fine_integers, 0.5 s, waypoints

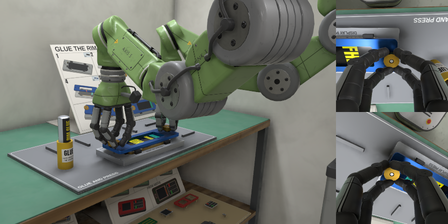R 436 -105 907, 0 0 -100, -47 88 0, 0, tips 19 -11 147, 18 3 144, -18 11 147, -18 -4 144. L 444 96 909, 0 0 -100, 5 100 0, 7, tips 19 10 146, 18 -13 147, -18 -4 145, -18 10 146. Base. Camera -182 646 1192, 62 -75 -24, -76 -64 4
43624,-10491,90711,-7593,30439,55,0,1886,-1148,14657,1842,337,14400,-1842,1101,14692,-1842,-377,14449,44403,9565,90864,-816,-31385,11,680,1905,954,14620,1842,-1326,14738,-1842,-354,14478,-1842,1047,14646,0,0,0

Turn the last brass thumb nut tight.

43643,-10605,90681,10426,29633,-20,535,1879,-1052,14625,1842,1143,14644,-1842,965,14650,-1842,-1080,14680,44235,9514,90801,-17752,-25890,60,256,1850,895,14639,1842,-853,14600,-1842,-744,14652,-1842,786,14552,-12,4,2
